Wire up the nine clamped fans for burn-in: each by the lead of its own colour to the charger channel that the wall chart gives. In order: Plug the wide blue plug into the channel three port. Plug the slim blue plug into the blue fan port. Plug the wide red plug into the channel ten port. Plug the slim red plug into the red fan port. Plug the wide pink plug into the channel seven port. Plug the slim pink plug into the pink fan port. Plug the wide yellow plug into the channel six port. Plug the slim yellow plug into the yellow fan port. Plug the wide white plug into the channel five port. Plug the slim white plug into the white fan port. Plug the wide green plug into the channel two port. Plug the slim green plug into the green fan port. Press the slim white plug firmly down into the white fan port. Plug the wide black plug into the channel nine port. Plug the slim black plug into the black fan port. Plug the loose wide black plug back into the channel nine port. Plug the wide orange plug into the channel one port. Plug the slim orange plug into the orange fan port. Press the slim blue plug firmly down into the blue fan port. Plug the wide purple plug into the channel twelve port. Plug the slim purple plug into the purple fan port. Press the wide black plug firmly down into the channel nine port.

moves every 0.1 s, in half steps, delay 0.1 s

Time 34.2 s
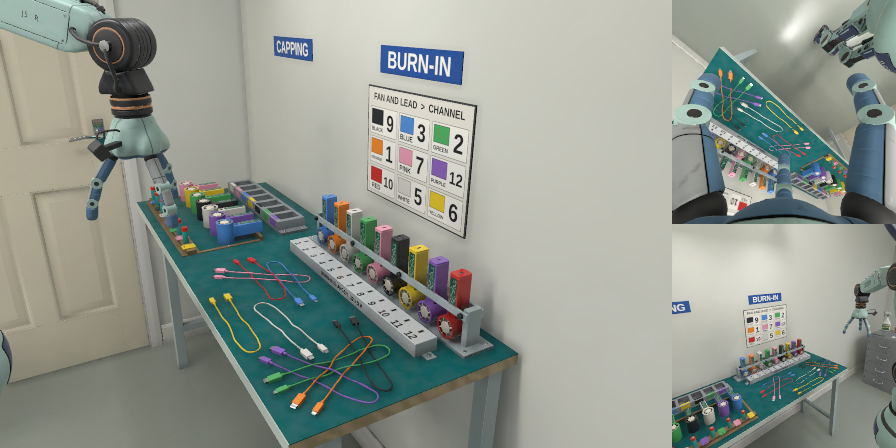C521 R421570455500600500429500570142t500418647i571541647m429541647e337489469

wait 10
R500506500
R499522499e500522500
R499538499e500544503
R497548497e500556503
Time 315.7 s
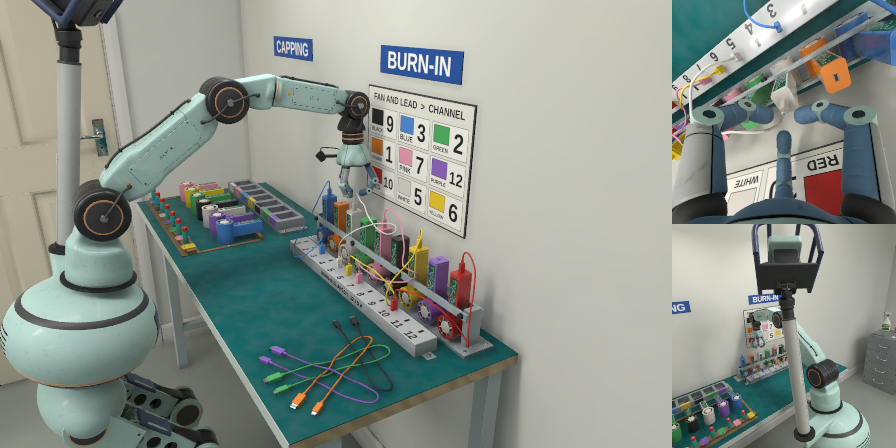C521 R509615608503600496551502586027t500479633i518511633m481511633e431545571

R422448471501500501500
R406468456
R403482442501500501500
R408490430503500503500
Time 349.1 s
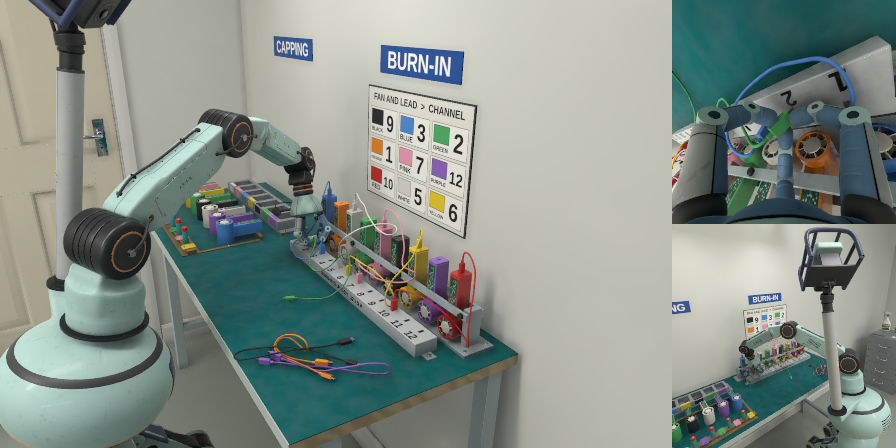C521 R480656612516594469555518581015t500483632i514508632m489508632e433562560

R519500512
R518500511
R515500508
hold
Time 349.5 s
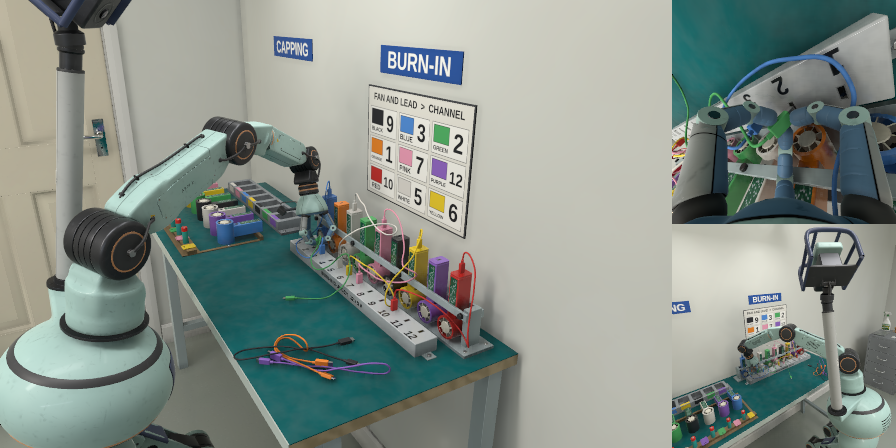C521 R483656614515594468555518581015t500483632i514508632m489508632e434567562

hold
R496500498
R490500495501500499500
R489500494505500493500
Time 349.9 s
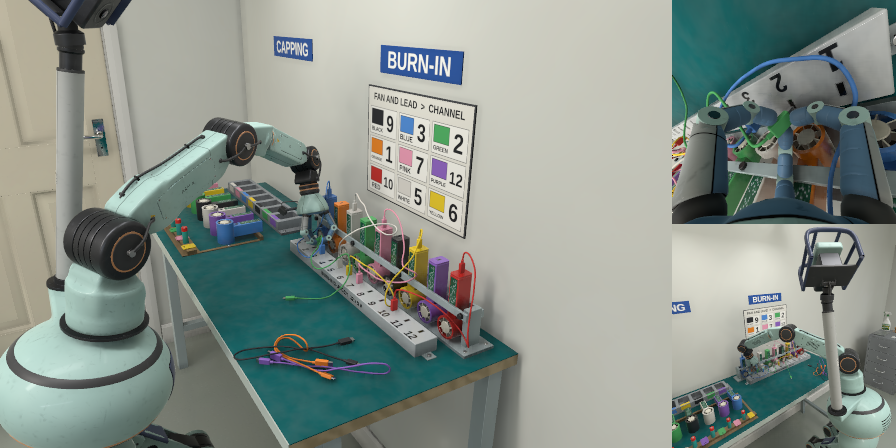C521 R483656614516594469555518581015t500483632i514508632m489508632e435568562

R489496497509500486500
R487494498512500481500
R487494498512500481500
R493498498506500489500
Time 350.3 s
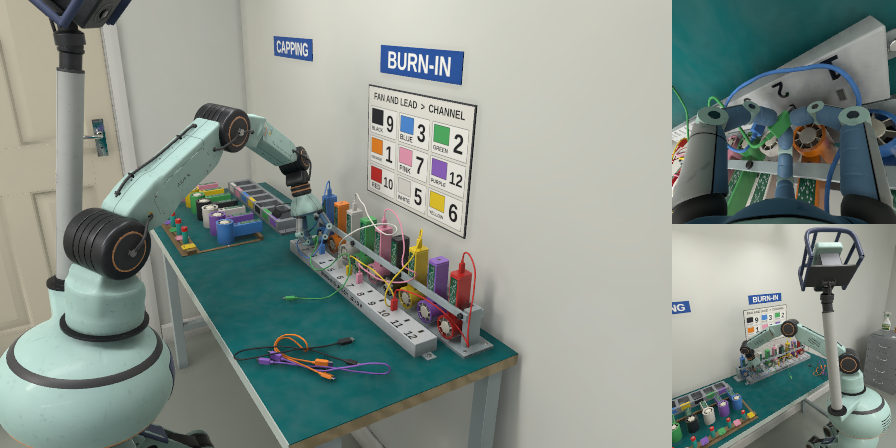C521 R481655613526593475557506582015t500483632i514508632m489508632e431559559

hold
hold
hold
R503500500499500499500
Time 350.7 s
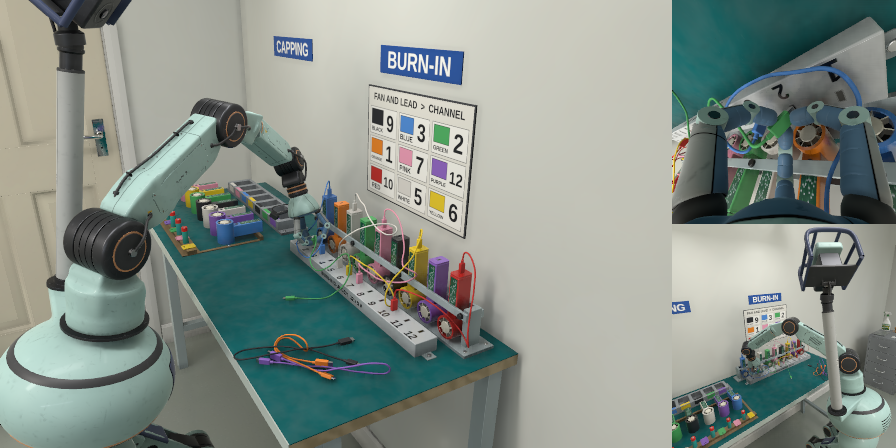C521 R481655613529593476557503582015t500483632i514508632m489508632e430556558

R506504500494500497500
R507508499
R506508497497500500500
R502506496497500503500
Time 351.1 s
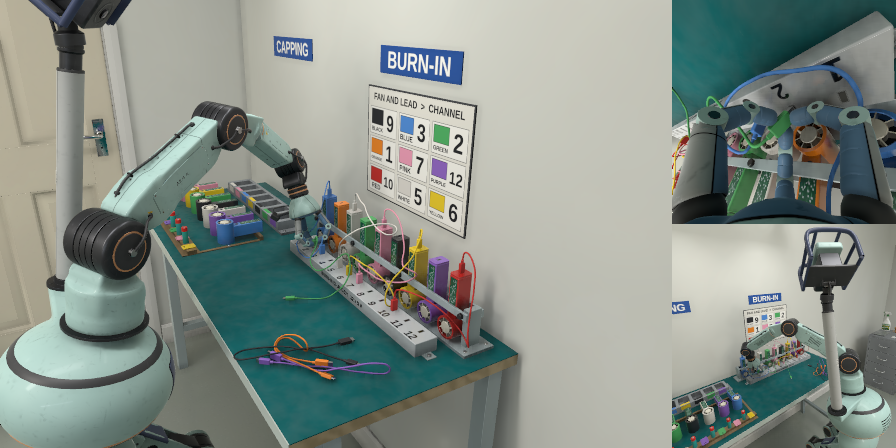C521 R482656613530592474557504582015t500483632i514508632m489508632e430558559

R497504497495500507500
R499502501495498513500
R500502506495500515500t500505498i496498498m505495496
R500500508496500517500m506494496
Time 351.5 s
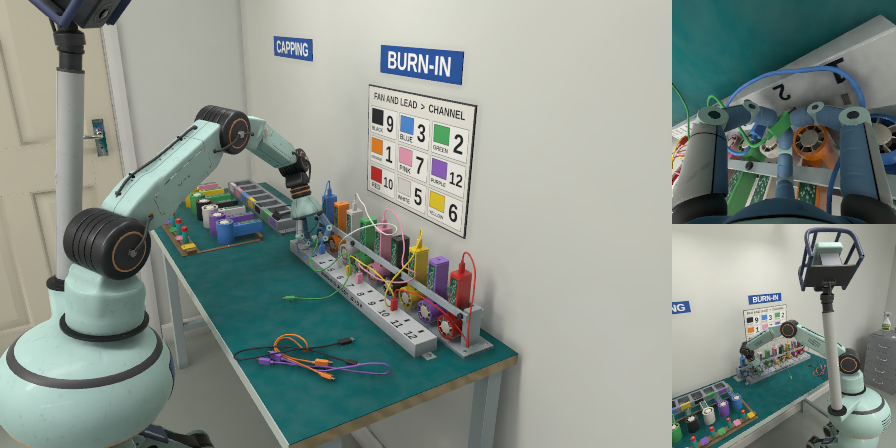C521 R482656613524593472556510582015t500483632i514508631m489508632e431560560

R497498511498500515500t500506497i495497497m507494495
R497498511500500511500
R497498511500500508500
R495500510503500506500
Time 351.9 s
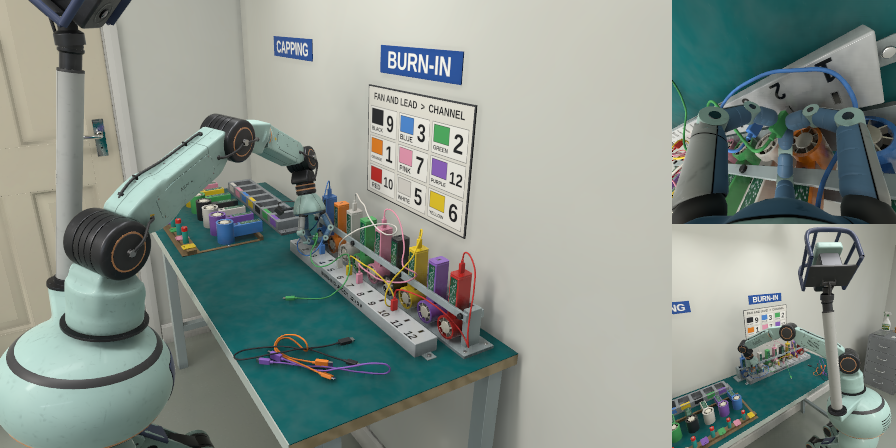C521 R481656615515594470555517582011t500483632i509505629m489508632e434565561

R495500510
R495500507
R496500504501500501500
hold
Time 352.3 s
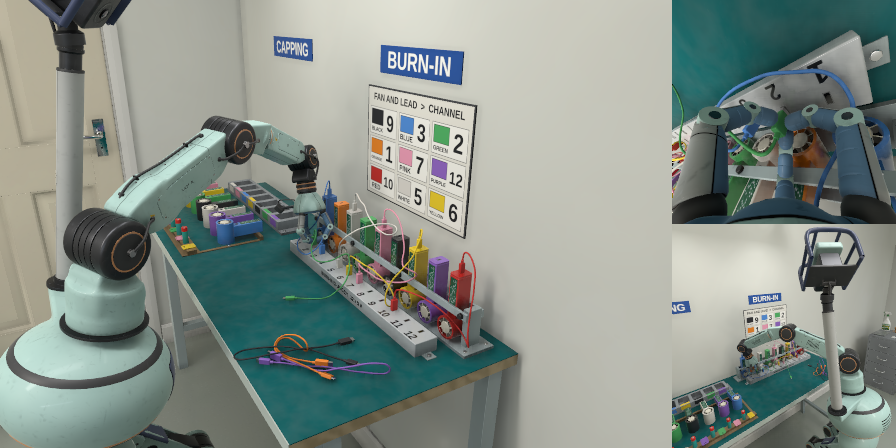C521 R480656616513595471554517582011t500484632i509505628m489509633e434567562

hold
R501502501t500507496i498499499m509492493
R501504501500498500500t500510494i494497496m513490489
R500504503500494500500t500511494m514489489
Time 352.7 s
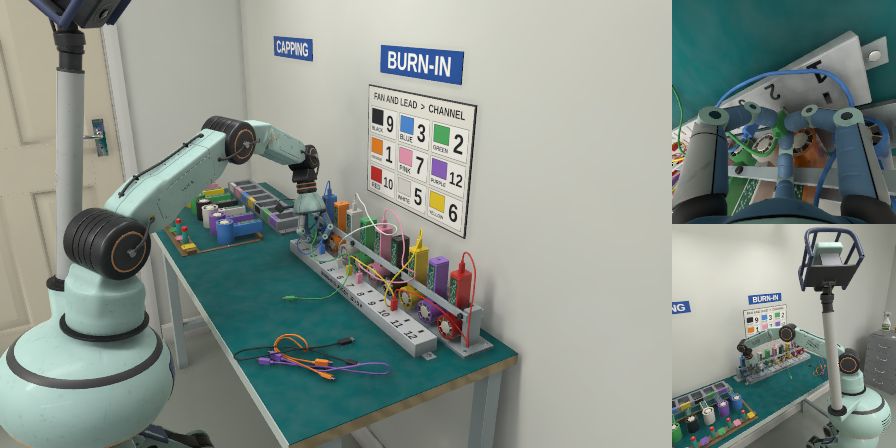C521 R480656616513595472554517582010t500484632i508505628m489509633e434567562

R499506501501490499500i494497496
R499506501501496499500
R496508501500504500500
R496510501500512500500
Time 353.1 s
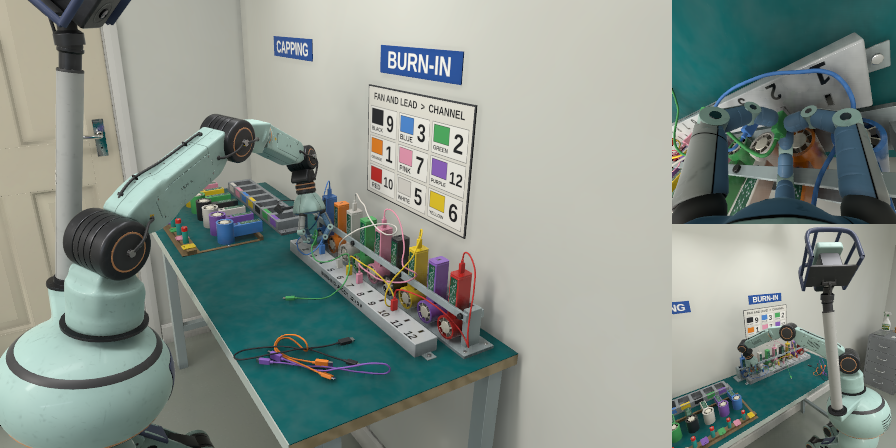C521 R480656616515595472552517584010t500484632i507505628m489509633e434566561

R497510503500514500500
R499512501499504501500
R499512501500494503500
R497512503501494501500
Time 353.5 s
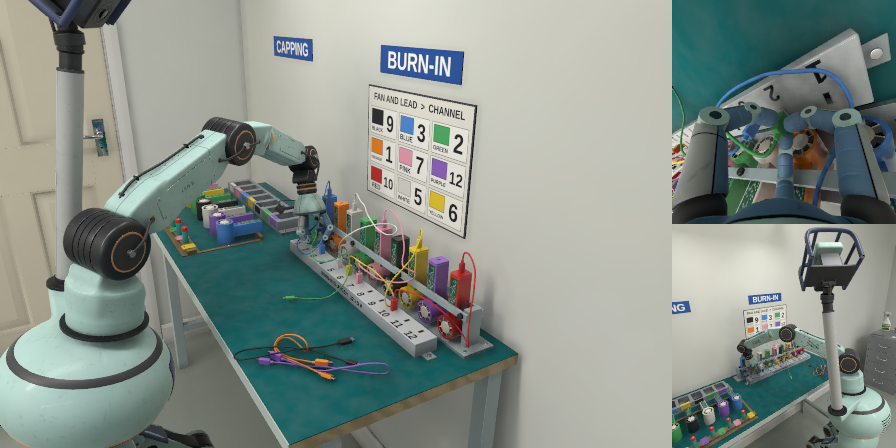C521 R481656616513595471556517581010t500484632i507505628m489509633e434568562

R497510503
hold
hold
R497510503500496500500t500515491i491494492m520486483
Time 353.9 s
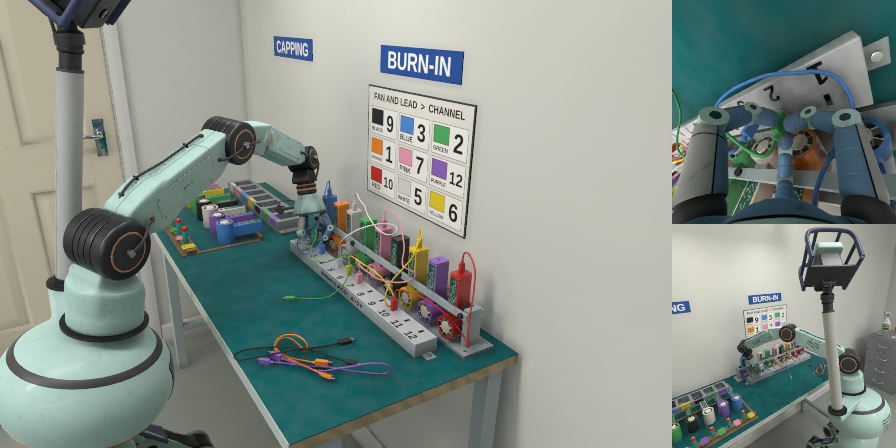C521 R480656616513595472554517582010t500484632i506505628m488509633e434567562

R500512503500492500500t500516490i490493491m521486481
R498512504
R497512503m522486481
R497514503500508500500
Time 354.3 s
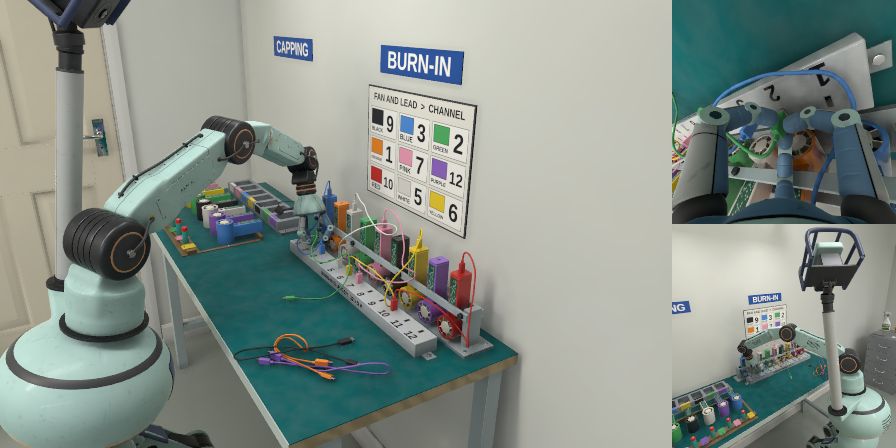C521 R481657616514595472551517584009t500484632i506505627m488508633e434567562

R497514503500514500500
R497514503501506501500
R497516503501496501500
R497514503
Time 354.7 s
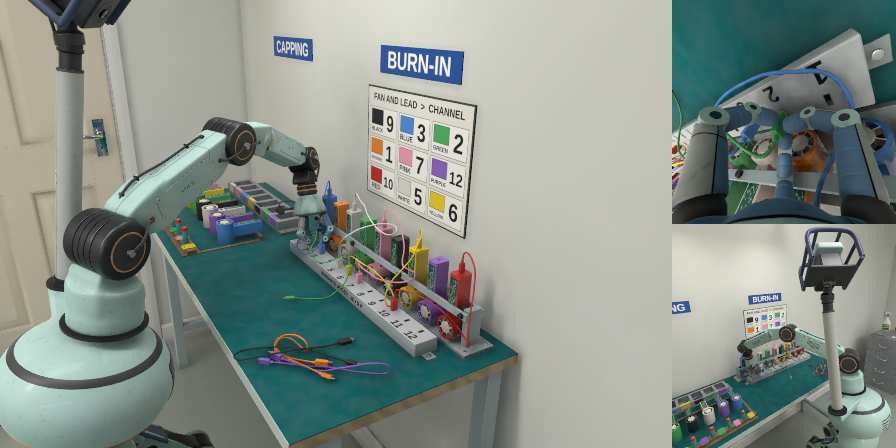C521 R481657616513595472555517582009t500484632i506504627m488508633e434568562

hold
R497506503t500511493i495496496m516489487
Rt500503498i504501502m504496495
Rt500496500i511505505m495501499
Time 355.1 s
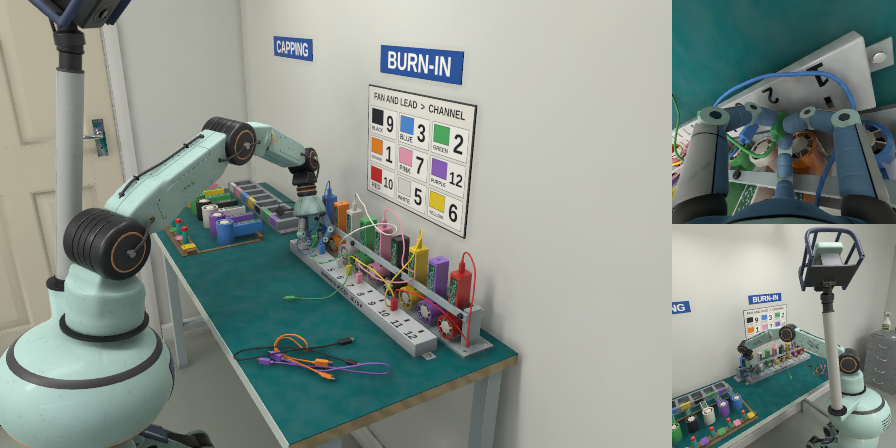C521 R481658616513595472554517582009t500484632i506504627m488508633e434567562

Rt500495501i513506506m493502500
Rt500495501i509505504m493502500
Ri506504503m496501500
Rt500499500i506503503m499500500
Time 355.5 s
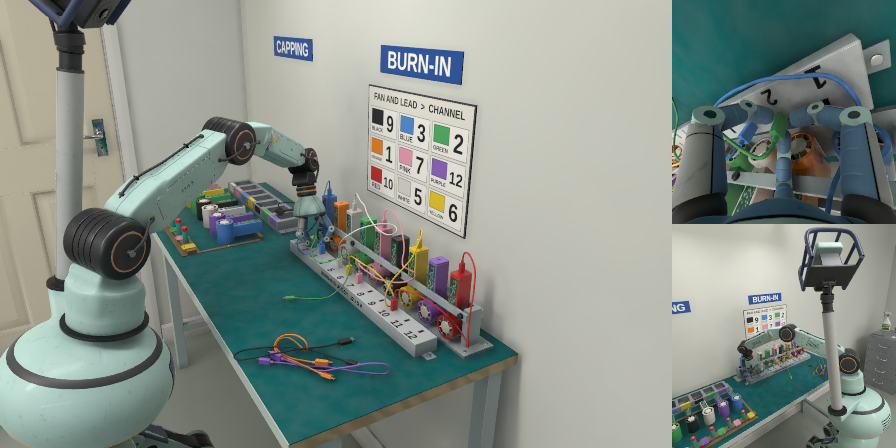C521 R480658616513595472554517582023t500479633i514508631m482510633e434567562

Rt500501500i506504503m501500500
R501498499t500501500i506504503
R502490496501500501500i506504503
R503478492515498508500i505503502
R506466489531496513500t500505500i497498500m504498500
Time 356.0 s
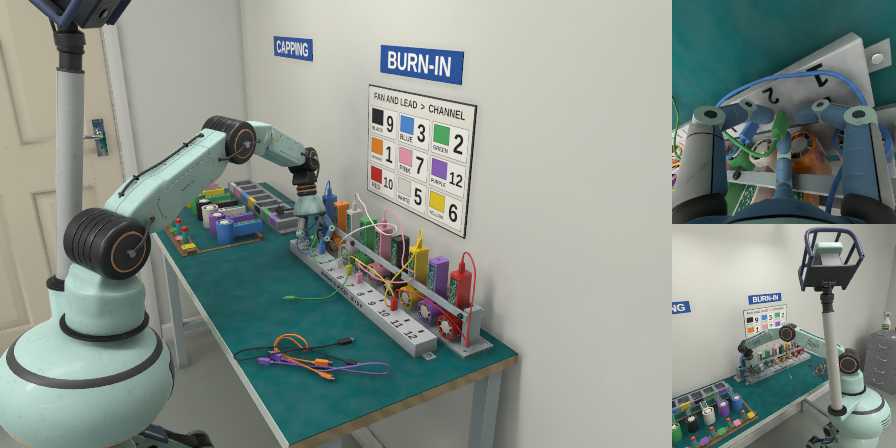C521 R480657616512596473554516583027t500480633i519511633m482510632e434566561

R508464485533496516500i495497499
R506474489526498514500t500505500i494497499m504497500
R503486497515500508500t500504500i495497499m504497500
R501496499506500503500t500504500i495497499m504497500
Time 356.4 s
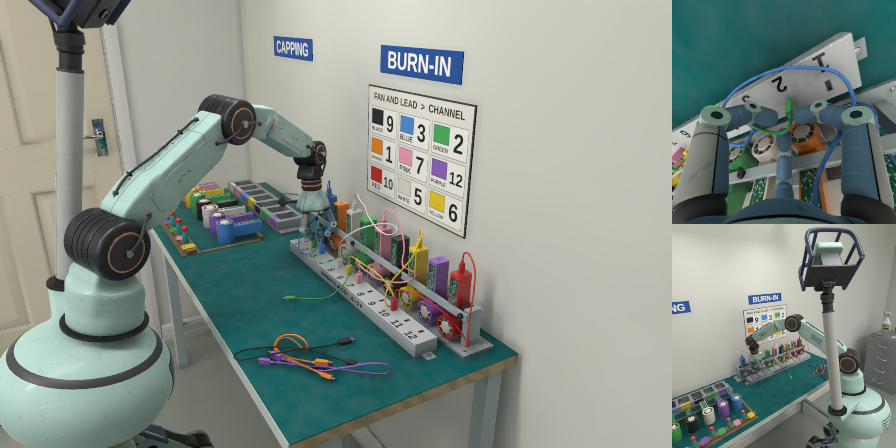C521 R481651614503600494551503586018t500484633i516509633m486508633e436552551

R500500500t500504500i495497500m504498500
Rt500504500i496497500m505498500
R498502504t500504500i495497500m505498500
R495502507t500505500i495497500m504497500
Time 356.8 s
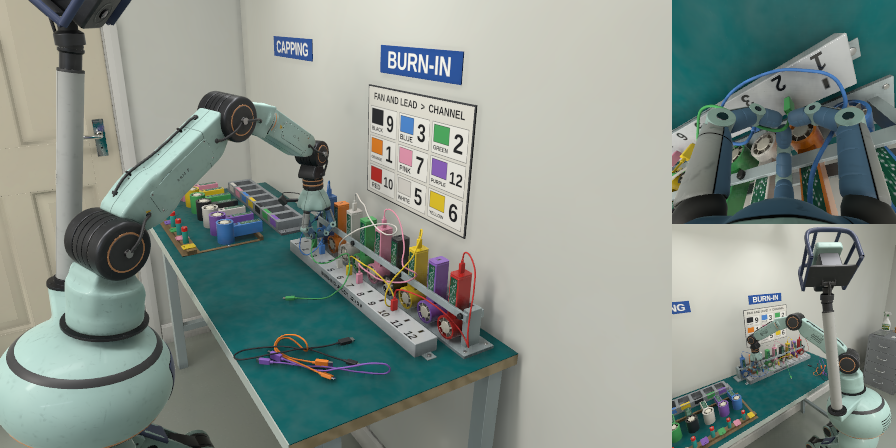C521 R481650614502600497551502586009t500489633i512507633m490506633e437551550

R494504505t500505500i495498500m504497500
R496508504t500505500i495498500m505497500
R497514503t500501499i497499499m501500499
R499518501t500507495i491495493m509495493
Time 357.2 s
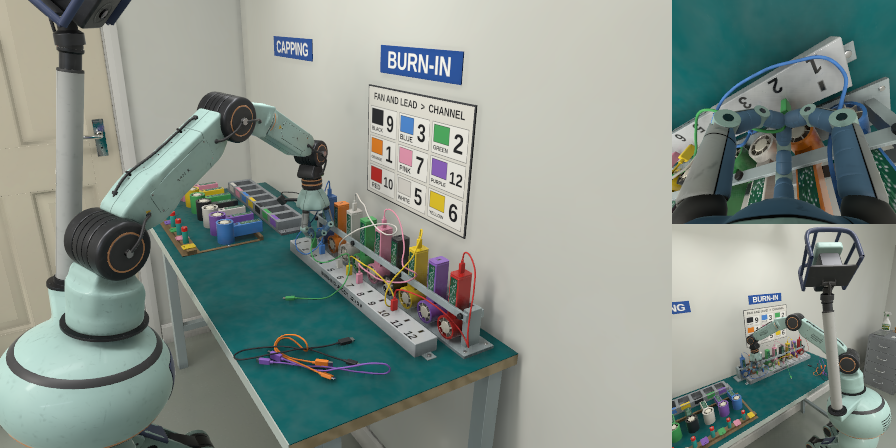C521 R481650615502600497551501586000t500493634i508504634m493504634e436551551

R501520499t500512490i484491486m517491485
R502522496t500513490i483491486m518490485
Rt500510494i487493491m514492490
Rt500507497i491495495m510494494
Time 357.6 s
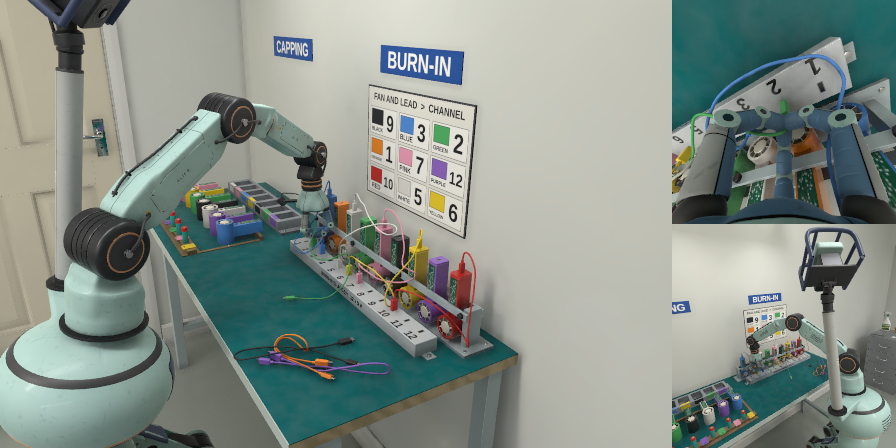C521 R481651615503600497551501586000t500495631i506504631m493504631e437552551

Rt500504499i494497498m507496497
Ri495497498m506496498
hold
hold
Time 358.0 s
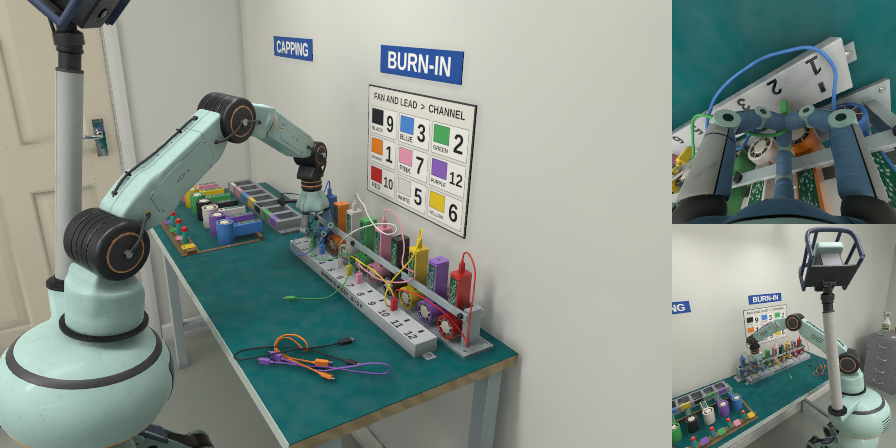C521 R481651615503600498551501586000t500494631i506504631m493504631e437552551

R500516500t500504499i495497498
R500512500t500499500i499499499m502499499
R501508499t500492501i506503501m495503501
R501506499t500487502i510506501m490506501
R501502499t500487502i510507502m490506501
R500494500t500493500i509506502
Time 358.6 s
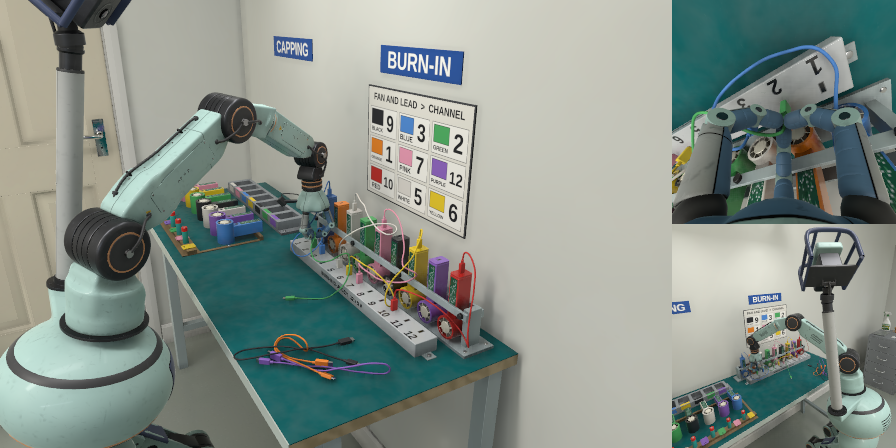C521 R481651615502600497551501586004t500490632i508504630m491505632e437552551

R494476503i503502501
R484456506
R466438501
R450430487
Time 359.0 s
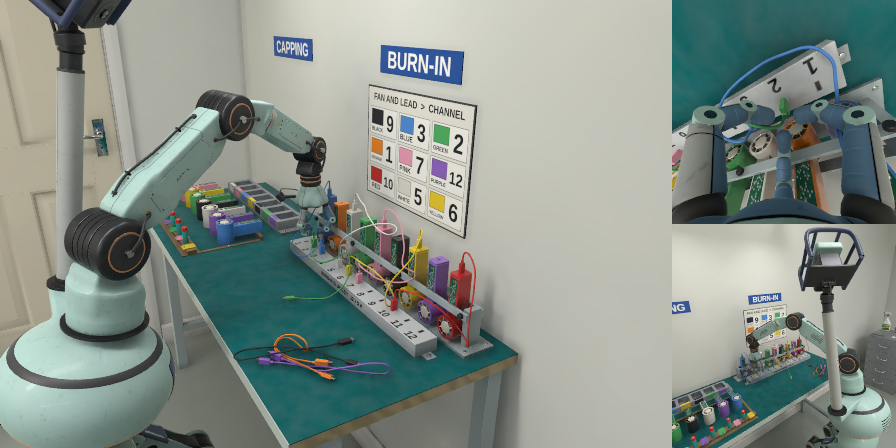C521 R479646616502600497551501586024t500480632i517510633m483510632e435549550

R439428458501500501500
R442438425
R469456398501500501500
R498470380
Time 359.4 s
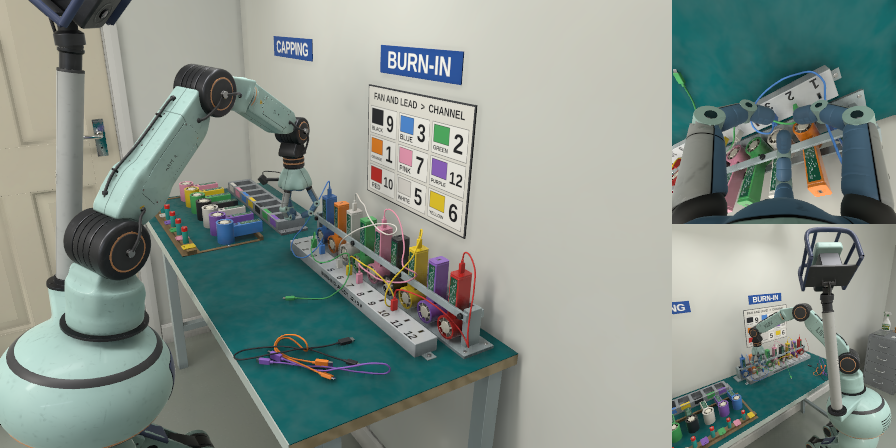C521 R467632607502600498551501586024t500480632i517510633m483510633e427533540

R518478372500500503500
R525482371501500504500
R527486372
R525486376
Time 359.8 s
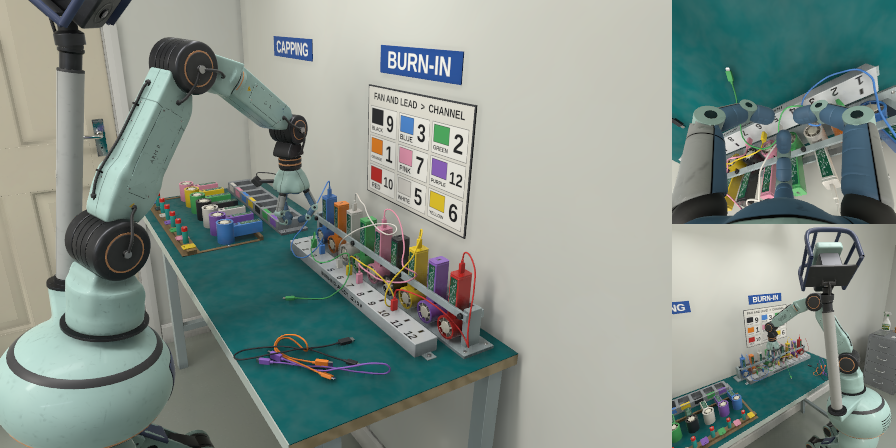C521 R469626581501600500551499586024t500480632i517510633m483510633e422520521

R525486388499500501500
R521490407
R517492430
R512494451
